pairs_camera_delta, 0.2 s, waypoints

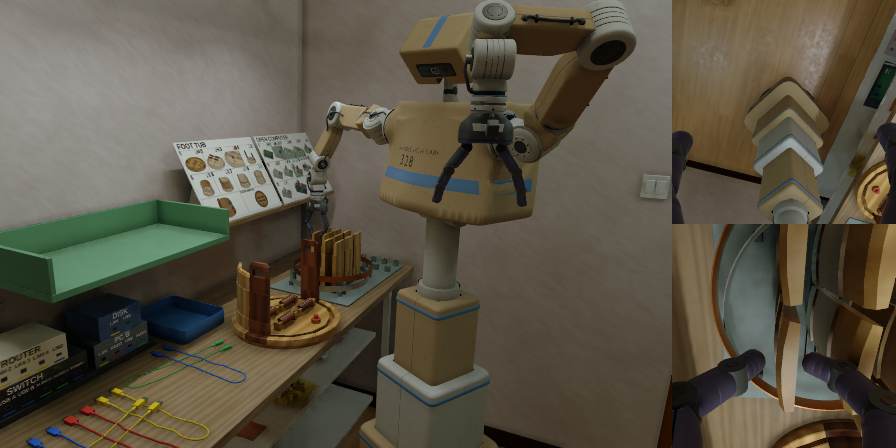R -80 39 2018, -2 97 24, 87 14 -47, 26, tips 0 -21 146, 0 21 146. L 258 -48 881, -2 97 24, -99 -5 11, 126, tips 0 75 146, 0 -74 147. Base. Camera 716, 2 -97 -24

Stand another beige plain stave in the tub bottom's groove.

R: position x=+0 y=+0 z=+0 grip=-7 thumb thumb_x=+0 thumb_y=+4 thumb_z=+0 index index_x=+0 index_y=-4 index_z=+0 | L: position x=+0 y=+0 z=+0
